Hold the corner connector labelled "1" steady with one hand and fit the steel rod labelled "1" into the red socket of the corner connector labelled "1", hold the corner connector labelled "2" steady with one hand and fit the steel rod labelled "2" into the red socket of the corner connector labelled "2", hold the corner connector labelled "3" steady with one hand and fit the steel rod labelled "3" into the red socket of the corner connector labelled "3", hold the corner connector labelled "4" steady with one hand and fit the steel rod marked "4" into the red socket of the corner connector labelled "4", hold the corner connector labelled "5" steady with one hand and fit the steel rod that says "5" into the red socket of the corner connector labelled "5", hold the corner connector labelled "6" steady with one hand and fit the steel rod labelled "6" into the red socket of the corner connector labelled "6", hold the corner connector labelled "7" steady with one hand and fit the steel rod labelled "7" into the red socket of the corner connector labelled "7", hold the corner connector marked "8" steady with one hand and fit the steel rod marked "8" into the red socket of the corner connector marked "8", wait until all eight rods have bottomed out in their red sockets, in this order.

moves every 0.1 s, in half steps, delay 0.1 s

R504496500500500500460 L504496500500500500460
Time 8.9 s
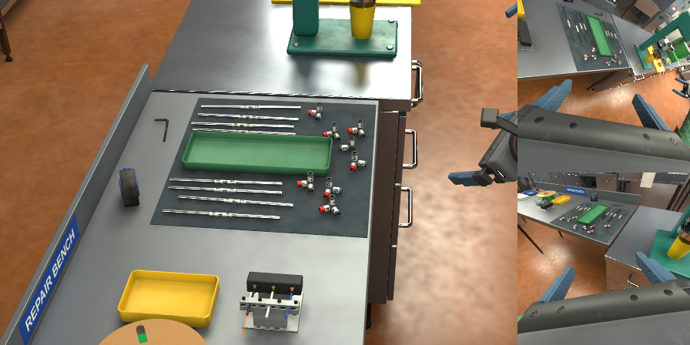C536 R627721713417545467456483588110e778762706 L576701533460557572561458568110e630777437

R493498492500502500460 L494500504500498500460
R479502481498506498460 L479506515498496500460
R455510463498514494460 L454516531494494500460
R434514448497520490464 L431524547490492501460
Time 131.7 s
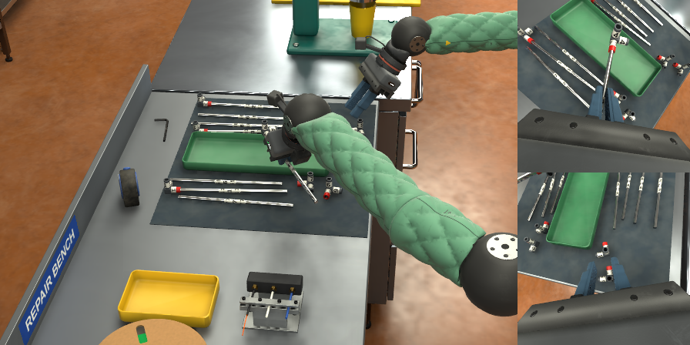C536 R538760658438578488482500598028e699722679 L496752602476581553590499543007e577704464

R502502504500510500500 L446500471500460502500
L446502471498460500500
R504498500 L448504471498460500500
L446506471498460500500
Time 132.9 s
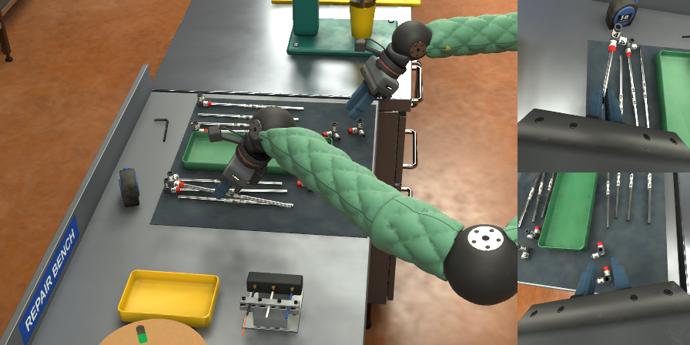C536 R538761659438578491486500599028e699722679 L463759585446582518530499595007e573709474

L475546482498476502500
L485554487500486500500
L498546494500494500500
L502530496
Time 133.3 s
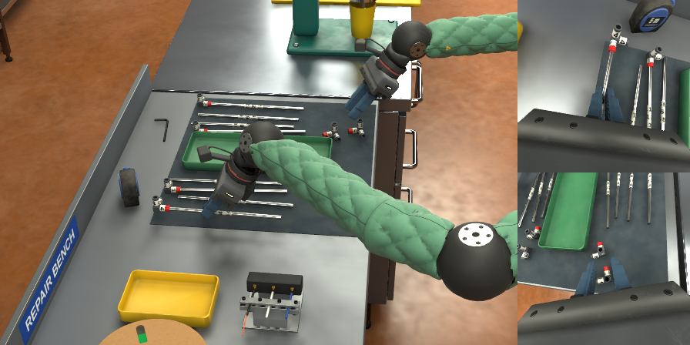C536 R538761659438578491486500599028e699722679 L457771581444582509515500599007e572713480

L504510500
L504500500
hold
L504496500500500500514
L502496500500500500510
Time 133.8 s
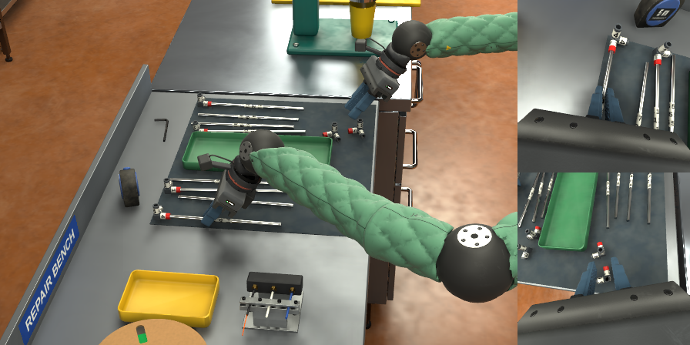C536 R538761659438578491486500599028e699722679 L457773581443582509515500599007e572713480

hold
hold
hold
hold
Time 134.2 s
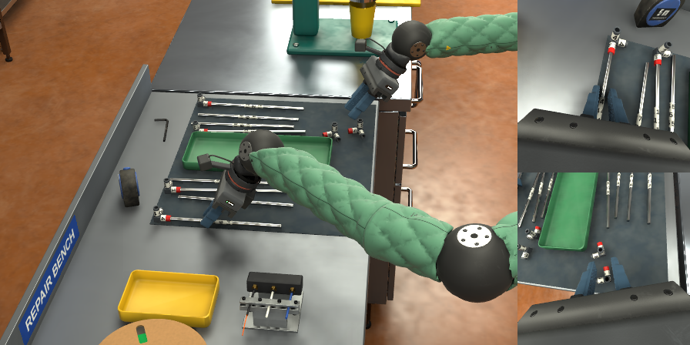C536 R538761659438578491486500599028e699722679 L457773581443582509515500599017e572713480

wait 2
L504476500
L504456504
L503430518
L504420536500500502500
L504430562500498504500
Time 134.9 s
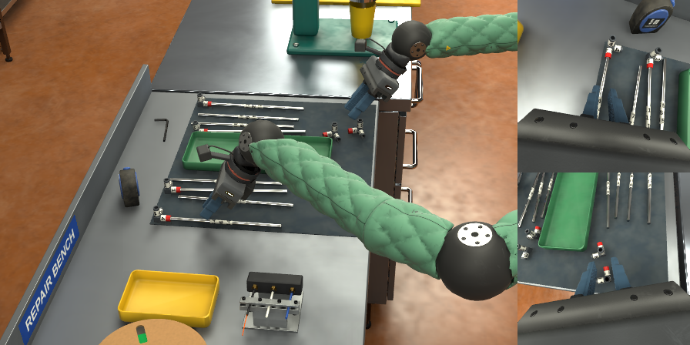C536 R538761659438578491486500599028e699722679 L457764584443582509515500599017e571711482

L504452586e480510592
L505484600500498504500e479516606
L505504600500498504500
L506522590500498504500
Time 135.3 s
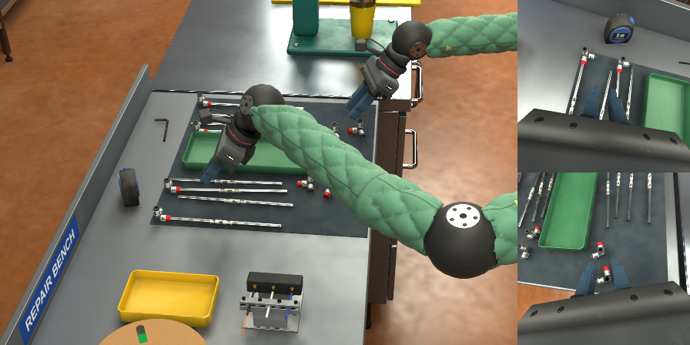C536 R538761659438578491486500599028e699722679 L457756599442581508514500599017e568712493

L507526574500498504500
L507518546500498504500
R504494498 L506508524
L502500506
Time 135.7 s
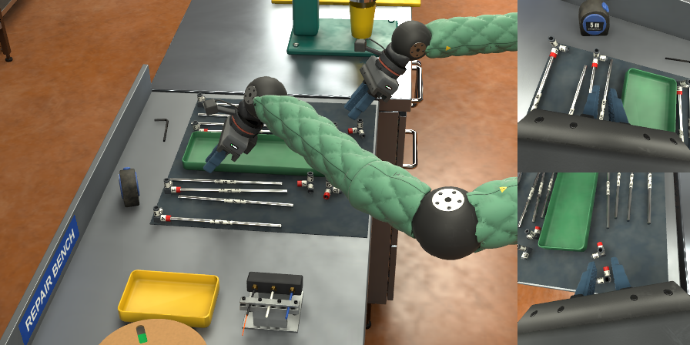C536 R538761659438578491486500599028e699722679 L458762614440580507512500599017e567716506

hold
hold
L504494500
hold
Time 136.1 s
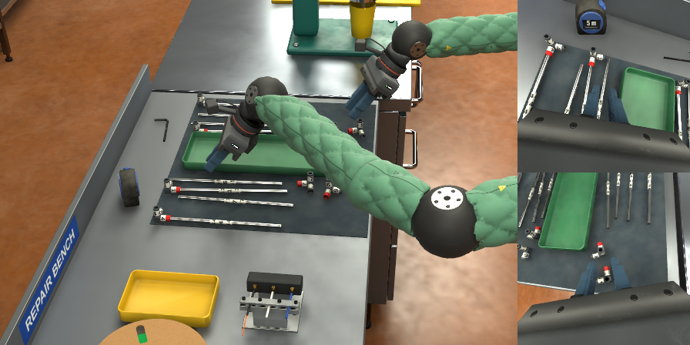C536 R538761659438578491486500599028e699722679 L458763615440579507512500599017e567716508

R504496500 L502494500
R504500500 L502498500500500500504
R504516498500502500500 L502514504
R504536498 L502532506
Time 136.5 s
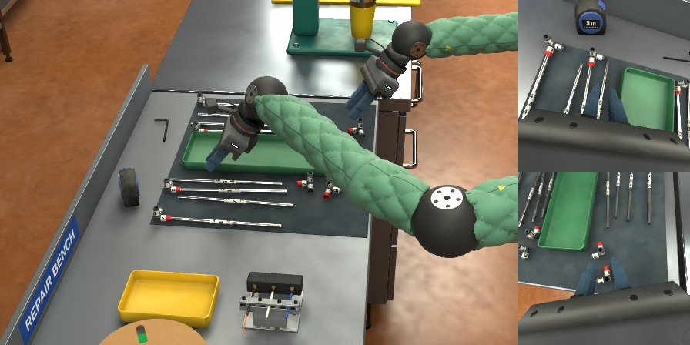C536 R538762659438578491486500599028e699723679 L458763615440579507512500599021e567716508

R504548498 L502546506
R504548500 L502544504
R504532498 L504530502
R504514500502502502500 L504512500
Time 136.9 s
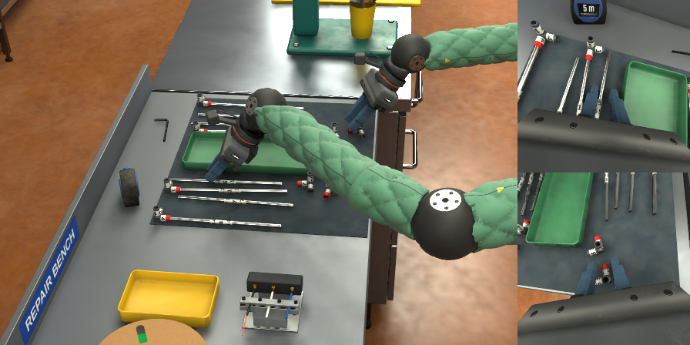C536 R538772658438578492487500599028e699728678 L458773616440579507512500599021e567720510

hold
R504496500500500500500
hold
R502496500500500500473
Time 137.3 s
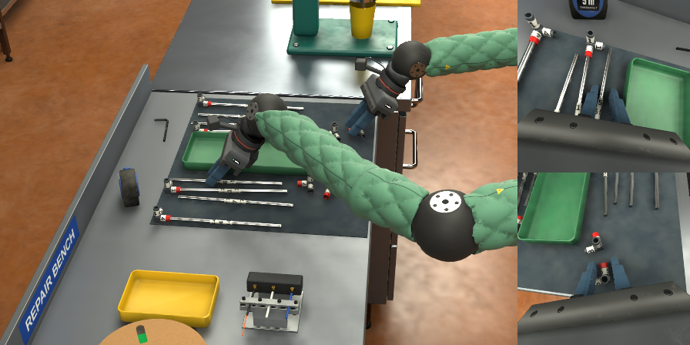C536 R538773658438578492488500599028e700728678 L458773616439579507512500599021e567720510

hold
hold
hold
L504498500500500500479
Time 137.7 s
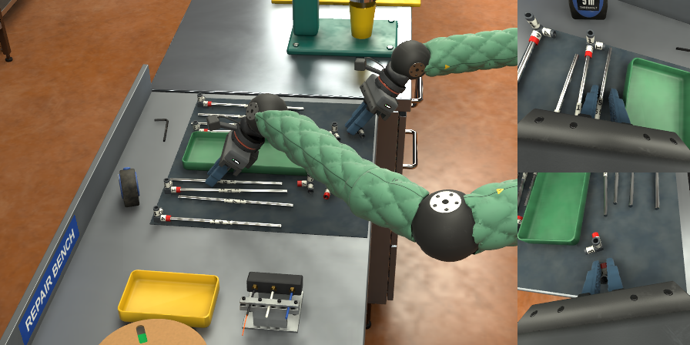C536 R538773658438578492488500599013e699728678 L458773616439579507512500599021e567720510

hold
hold
hold
hold
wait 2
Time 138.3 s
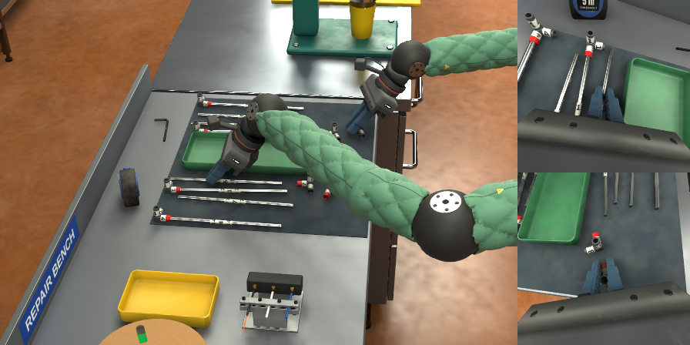C536 R538773658438578492488500599013e699728677 L458773616439579508512500599007e567720510

hold
R504486498
R504468498500498500500
R506450496500492500500 L504488500
R507440491500482500500 L504470500
R509444487500472500500 L510444501500506500500
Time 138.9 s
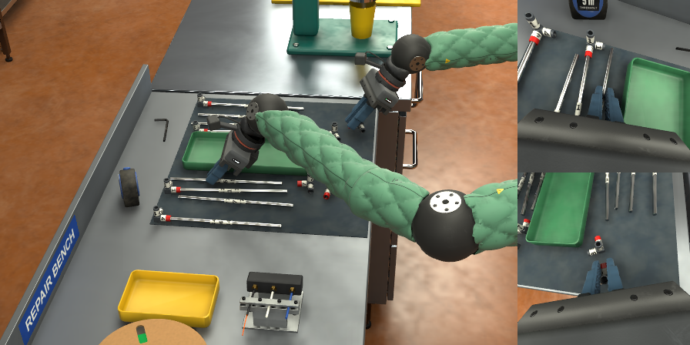C536 R538768658438578491485500599013e699725678 L458773616439579507512500599007e567720510

R511454483500464500500 L522424501500514500500
R513468481500462500500 L534428500500524500500
R513478481498460500500 L544448501502532500500
R513482483498460500500 L550466505502538500500
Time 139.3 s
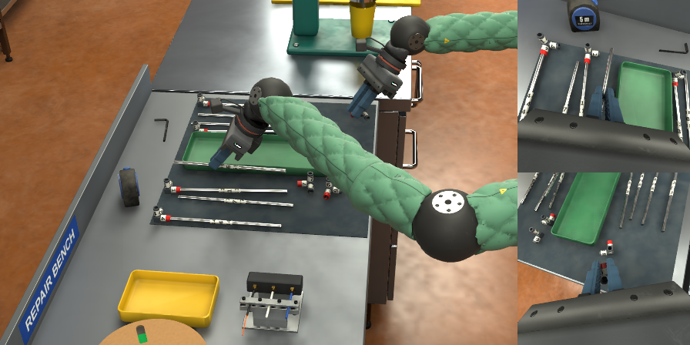C536 R540759655443578476460499592013e699723678 L462760617441579515524500597007e567715501

R513486483500460500500 L552478505500542500500
R513484485500460502500 L552482505500542500500
R513486485500460500500 L552482505500540500500
R515486485500460500500 L554480504500540498500
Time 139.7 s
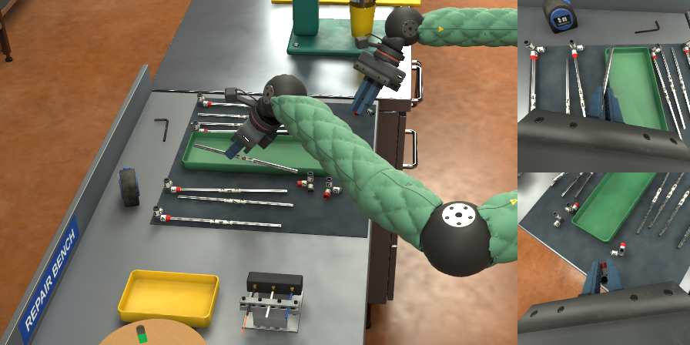C536 R542756652452578460436500576013e696723675 L472756618447579531551500586007e569713491

R515484483500462500500 L554480502500540498500e505490478
R515484483500462500500 L556484502502542500500
R515486485500464500500 L554484502502542500500
R513488489500470500500 L556488502500542500500
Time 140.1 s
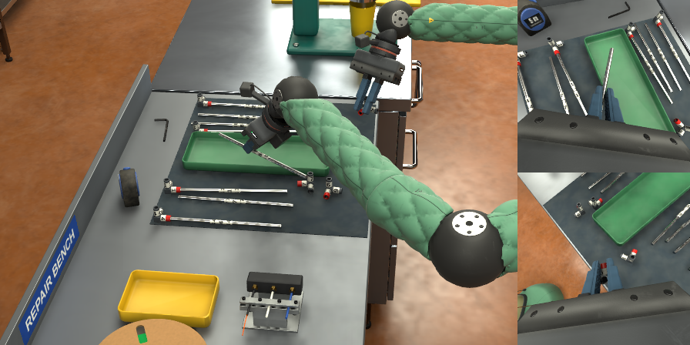C536 R544754649465578448417500556013e691720669 L483753618458579545573500569007e571710482

R512490493500480500500 L556486504500540500500
R508494495500488500500 L556488502500540500500
R506496498 L558490502500540498500
L558492500500540498500
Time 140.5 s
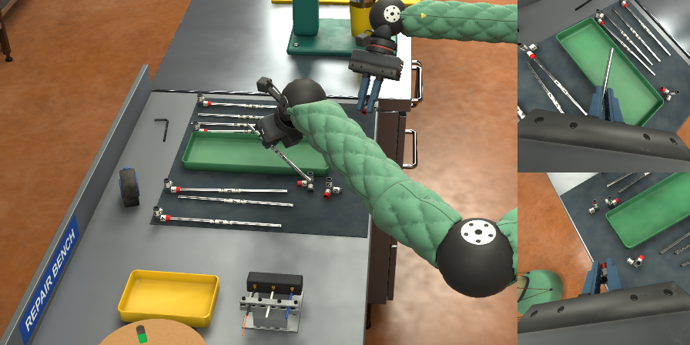C536 R545753647472578444410500544013e688718666 L494752619472579554589501545007e572709477

L558494500500540500500
L556494498500542500500
L556496498500540498500
L556496500500540498500
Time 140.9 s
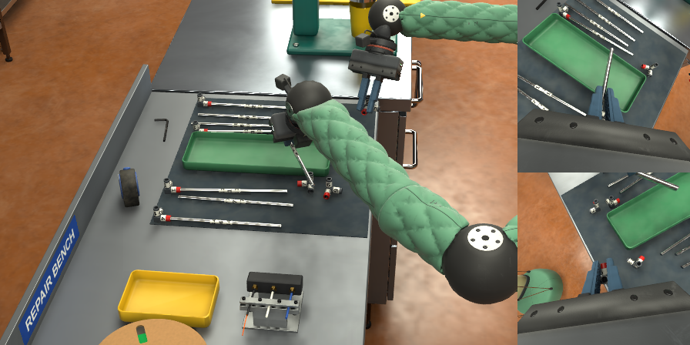C536 R545753647472578444410500544013e688718667 L505751619489579560598500518007e573709474

L556498500500540500500
L556498498500540500500
L556500496500540500500
L556500496500540500500
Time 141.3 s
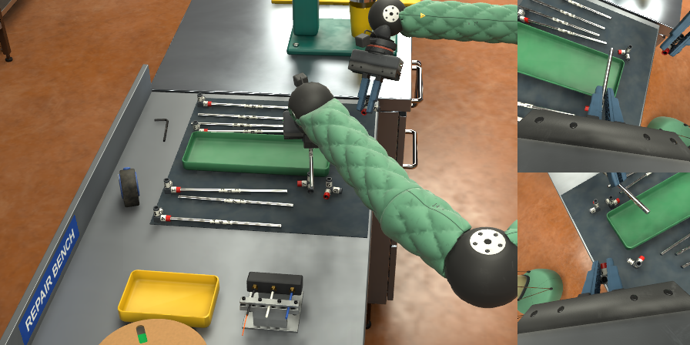C536 R545753647472578444410500545013e688718667 L515752619504579561600500493007e574709473

L558500498500540500500
L556498504500536498500
L555498514500532498500
L548498523500524500500
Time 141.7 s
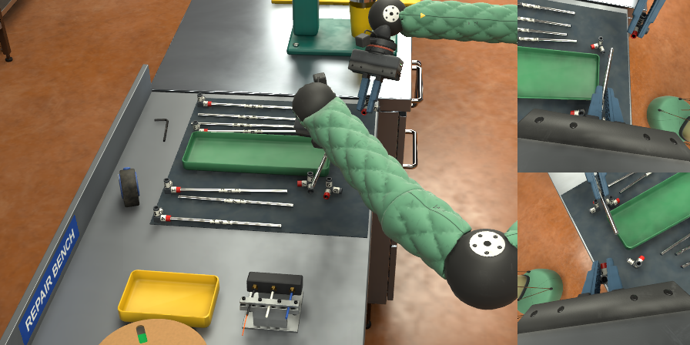C536 R545753647472578444410500545013e688718667 L527753619522579557593500464007e573711475

L534496528500514500500
L522494525
L515496517500502500500e492506529
L509496507e493504522
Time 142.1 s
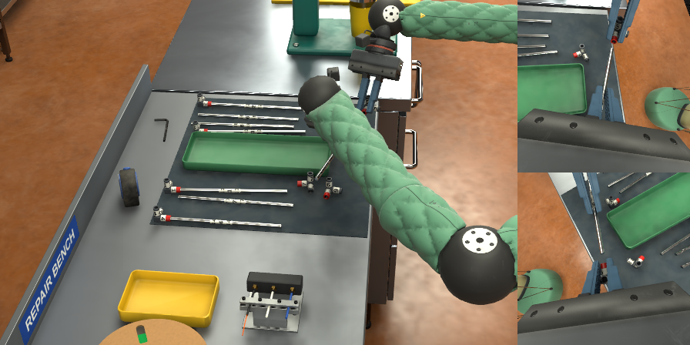C536 R545753647472578444410500544013e688718667 L533753624528579555590499456007e572712479

hold
hold
hold
L502496502
L504496506
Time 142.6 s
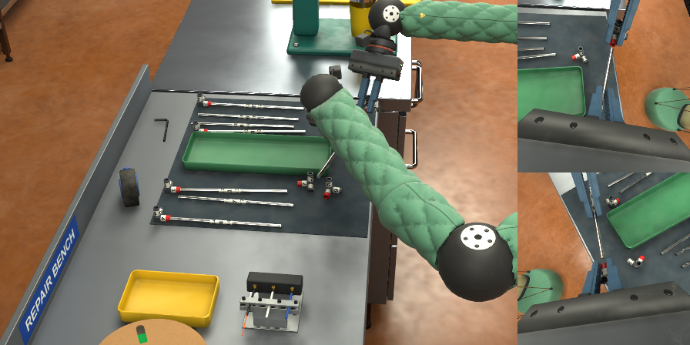C536 R545753647472578444410500545013e688718667 L534753625528579555590500455007e572712479

L507496510
L509494511
L509494511
L509494509
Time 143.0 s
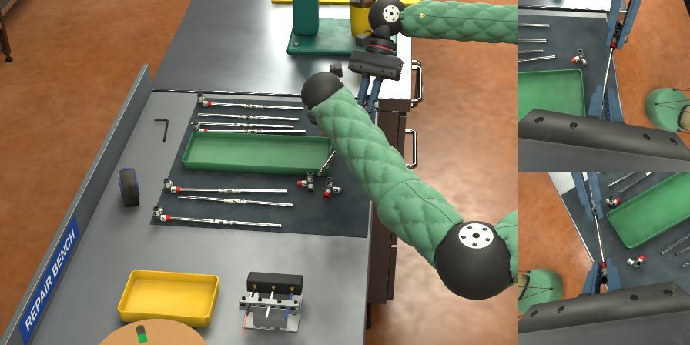C536 R545753647472578444410500545013e688718667 L535753627528579555590500456007e571713481

L509494509498500502500
L509494511
L509496511
L509496511
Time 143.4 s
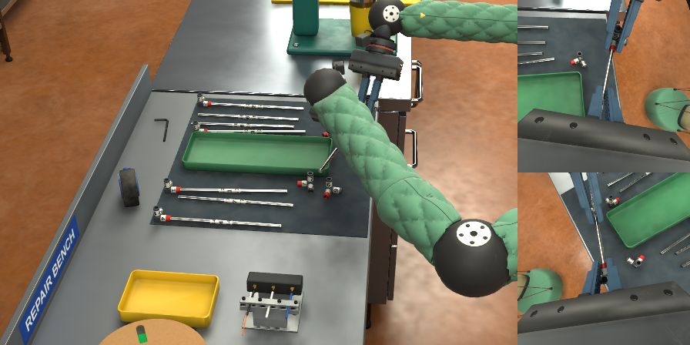C536 R545753648472578444411500545013e688718667 L535753629527580554590500455007e571713482

L511496513
L511496515
L511498515
L509496513
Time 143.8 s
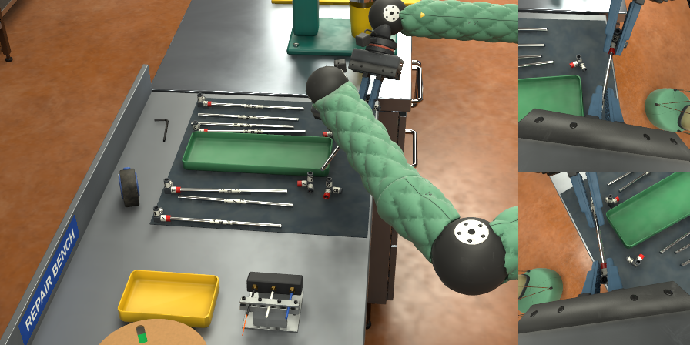C536 R546753648472578444411500545013e688718667 L536753631527580553590500455007e571713484

hold
R506496498500500500500 L504496498500500500500
L504496496502500500500
hold
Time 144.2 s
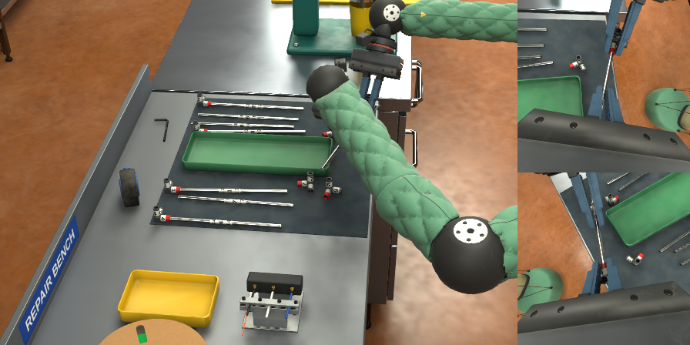C536 R546753649472578445411500545013e689718667 L537753631527580553590500455007e571713484

hold
L502494500
hold
L502494500502500500514
L504494500502500500513
hold
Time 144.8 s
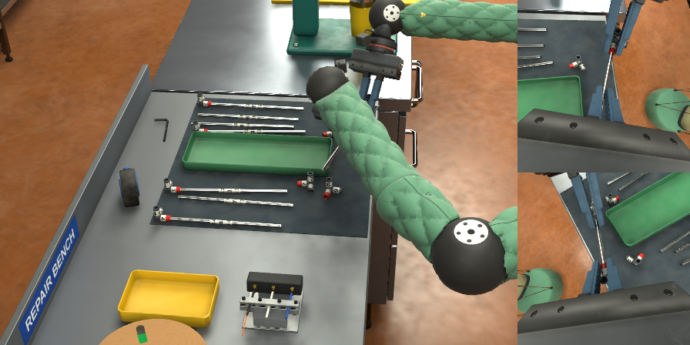C536 R546753649472578444411500545013e689718667 L537753631527580554589500455007e571714484

hold
L502498498
L502504496
L500510494
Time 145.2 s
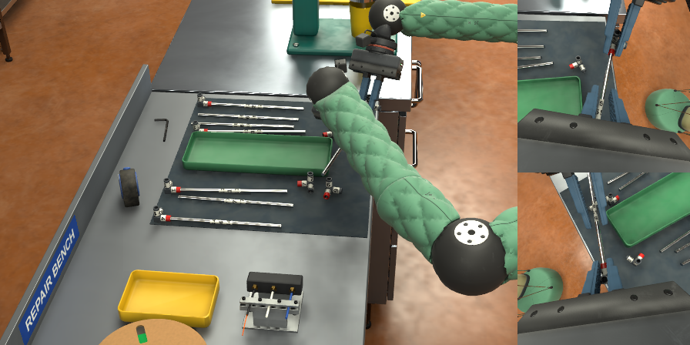C536 R546754648473579445411500545013e689718667 L537753631527580554589500455020e571714484

L502508496
L502504498
hold
R504494500498500502500 L504498500500500500480
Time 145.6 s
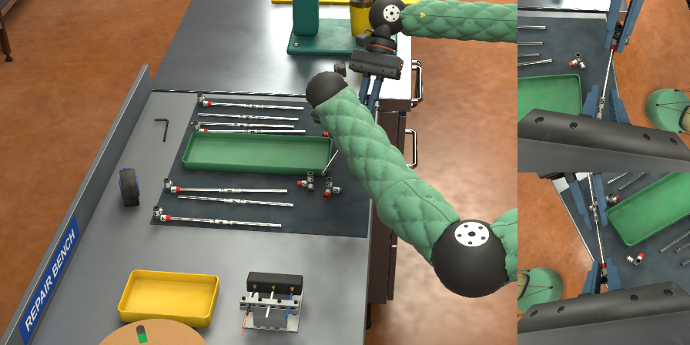C536 R546754648472579445411500545013e689718667 L536755630527579554589500455020e571714483

L504496500
hold
hold
hold
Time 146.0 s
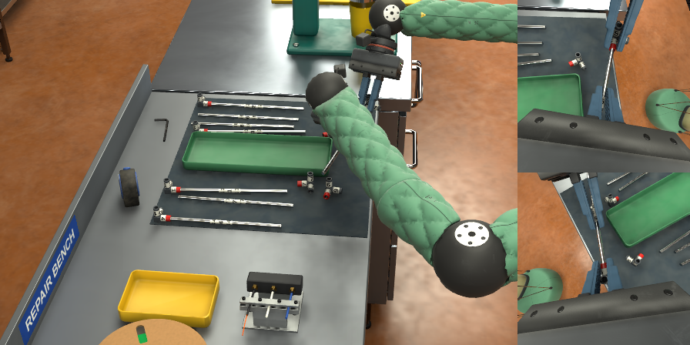C536 R546753649472578444411500545013e689718667 L536756630527579554589500455007e571714483

hold
L504496502
L509494511
L513494521
L518492529
L520494531
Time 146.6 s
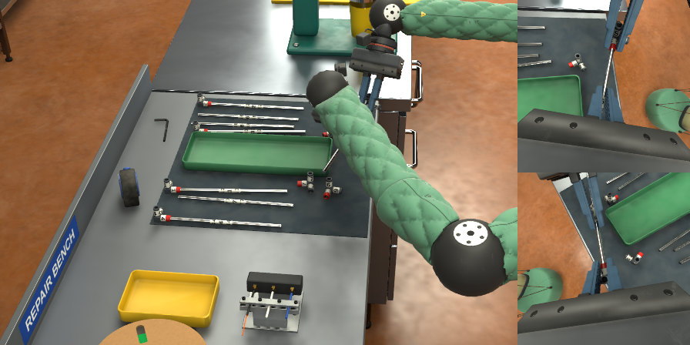C536 R546754650472579445411500545013e689718668 L537755632527580554589500455007e570714485

L520494531
R499494478 L520494527
L515494521
L515494519
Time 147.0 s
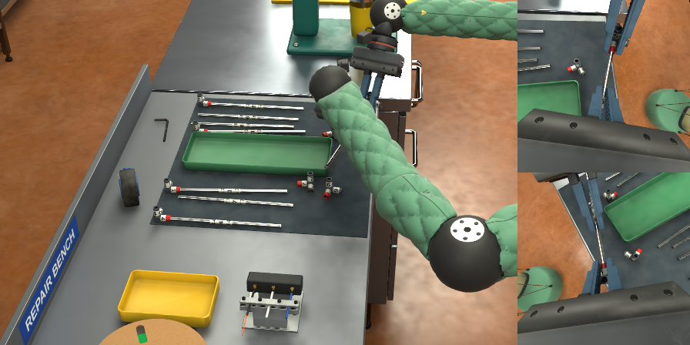C536 R547753651472579446411500545013e689718668 L538755635526581553590500455007e570715487

hold
hold
L508496505
L502496494
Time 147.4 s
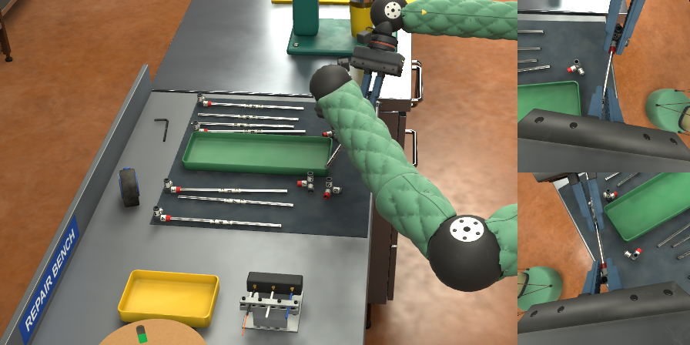C536 R547753651472579446411500545013e689718668 L538755634527581553589500455007e570715487

L497496484
L495494480
L497494486
hold
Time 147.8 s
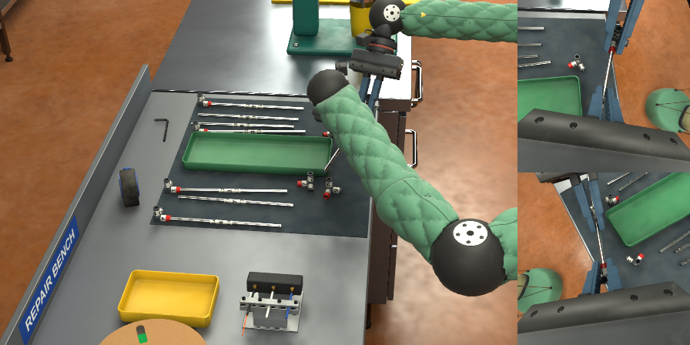C536 R546753648472578444411500545013e689718667 L537755631527580554589500455007e571714484

hold
L502494500
R506496502500500500518 L502494502
R506496502 L502494502
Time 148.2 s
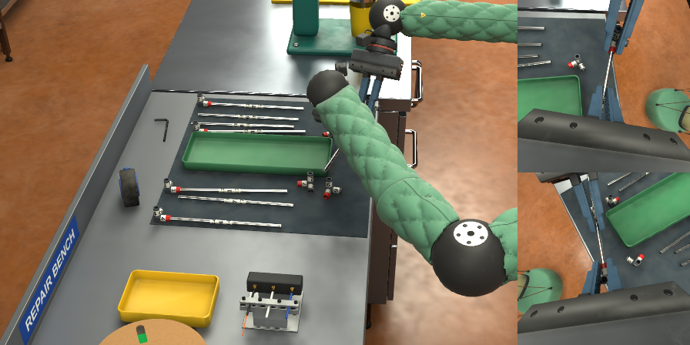C536 R546753648472578444411500545013e689718667 L537755631527580554589500455007e571714484

hold
hold
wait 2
R506492500
R508476503
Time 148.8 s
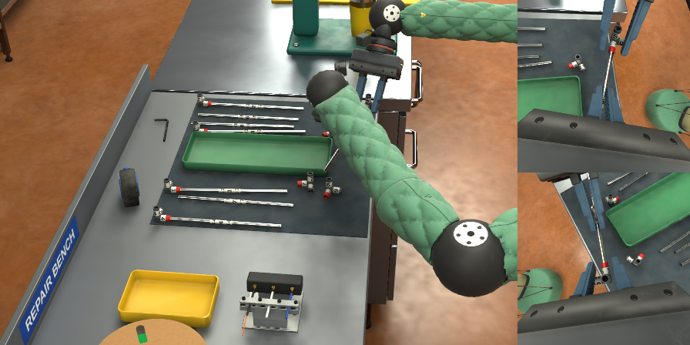C536 R546753648472578444411500545031e689718667 L537755632527579554589500455007e571715484

R509458509 L502496496500498500500
R511444513 L493494484500496500500
R511442513 L482494469500492500500
R511460509 L465490458500484500500
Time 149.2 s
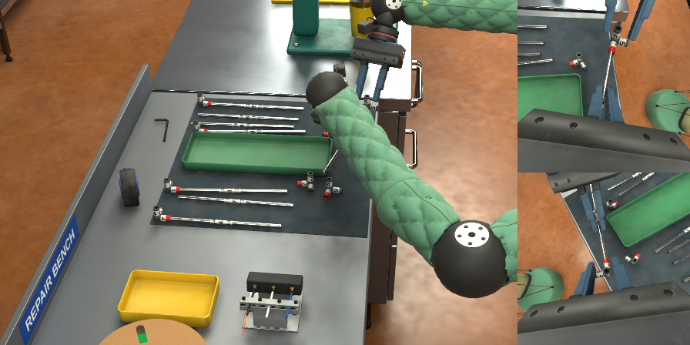C536 R547744651472578444411500545031e690714670 L535755629526579555591500458007e571714482

R506478504 L451490453500474500500
L445488460498466500500
L450488469498462500500
L452488477500460502500
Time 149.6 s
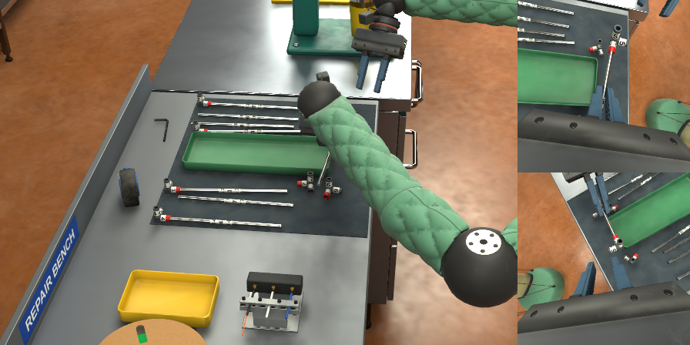C536 R547742651472578444411500545031e690712670 L524754621514580559598499479007e573711475

L452488475500460502500
R506496500 L452488475500460500500
L452488475498460500500
L452490475498460500500
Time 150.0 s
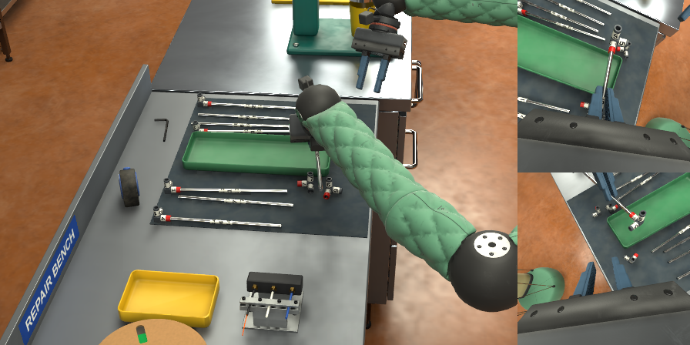C536 R548742652472578444411500545031e690713670 L514752616496580560600499507007e575708470

L452492475500460500500
L452492473500460500500
L454494473498462502500
L452494471498460502500e495498512
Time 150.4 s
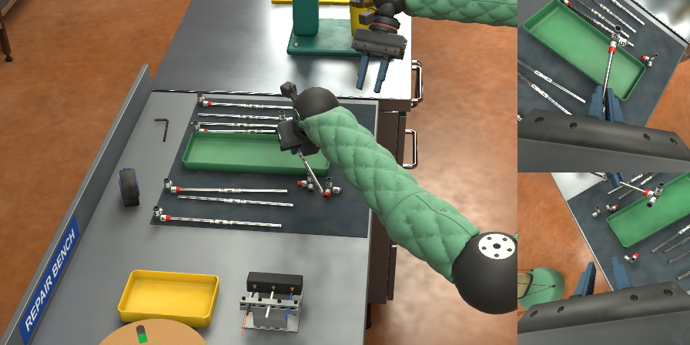C536 R547742652472578444411500545031e690713670 L505752611482580557595499531007e575707468

L452498471500460500500
L452500471500460500500
R504496498 L452504471498460500500
L456504473498462500500
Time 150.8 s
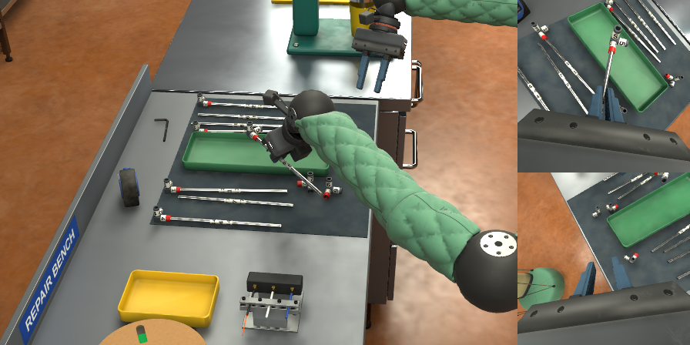C536 R547742652472578444411500545031e690713670 L493753605465581548580499560007e575706468

L454506471500460500500
L454508471500460502500
L456508471498460502500
L456508471498460500500
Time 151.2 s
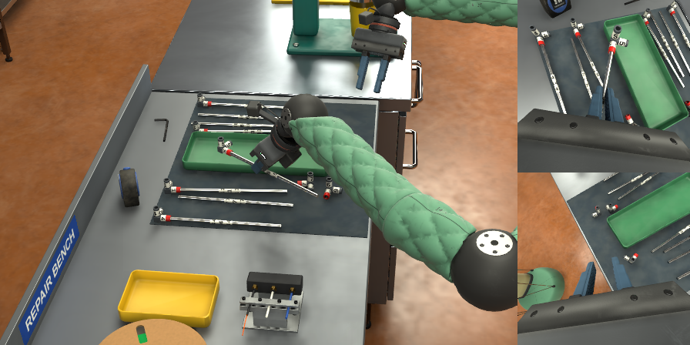C536 R547742652472578444411500545031e690713670 L483755599453581536561499580007e575707470

L456510471498460500500
L456510471498460500500
L456512469498460500500
L458516471500462500500
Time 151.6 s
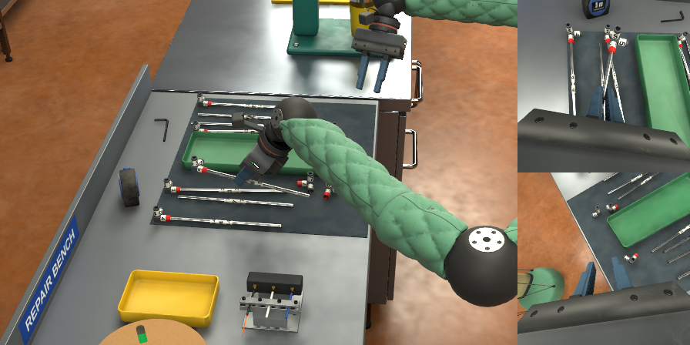C536 R547742652472578444411500545031e690713670 L473758593446581521536500593007e573709475

L462524472500464500500
L470538476498472502500
L481550485498480502500e491522541
L493548492
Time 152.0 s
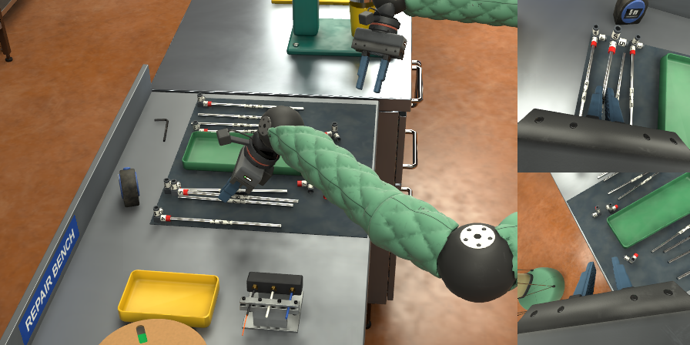C536 R547742652472578444411500545031e690713670 L466767588442581509516500599007e572712480

L500536496500496500500
L504518498
L504506500
hold
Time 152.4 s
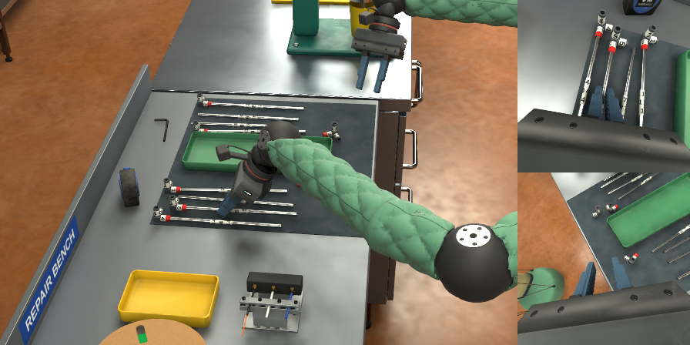C536 R547742652472578444411500545031e690713670 L465773588442581508514500599007e572714480

L504496500500500500514
L504496500500500500510
hold
hold
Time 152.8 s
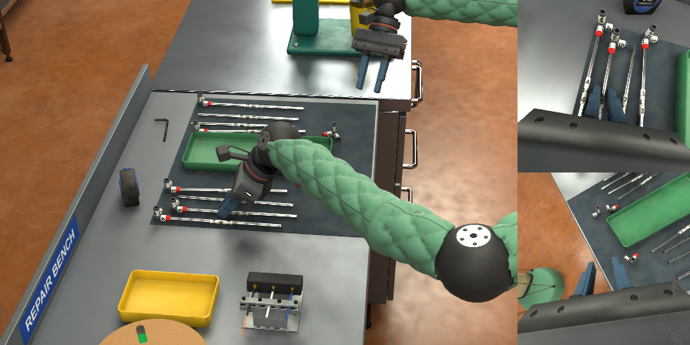C536 R547742652472578444411500545031e690713670 L465773588442581508514500599021e572714481

hold
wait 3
L504476500
L508456501500500500513
L522432507
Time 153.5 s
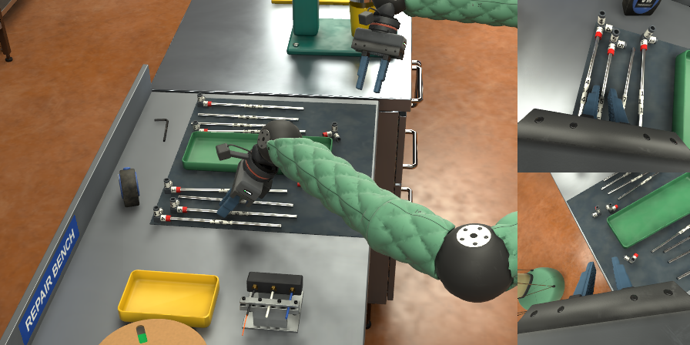C536 R547742652472578444411500545031e690713670 L465771588442581508514500599017e572713480

L543422511500502498500
L569430517
L592446526500502496500
L604466531500502496500
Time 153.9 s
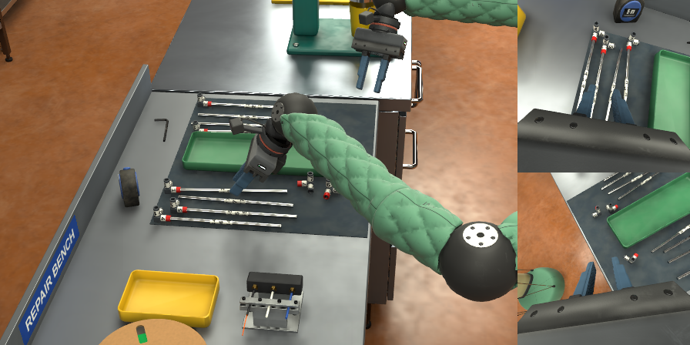C536 R547742652472578444411500545031e690713670 L476758591443582509515500599030e572710477

L606478531500502496500
L612494533500502496500
L610506533500502494500e498504506
L612518531498504494500
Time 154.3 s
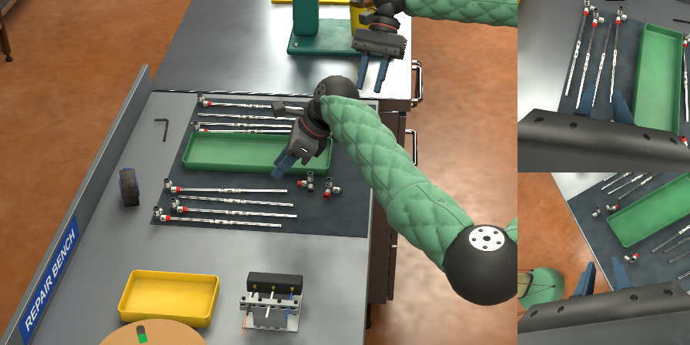C536 R547742652472578444411500545031e690713670 L500755598446584510517499599030e573708473

L606520529498502494500
L592522526500502496500
L572520521500502496500
L543512511
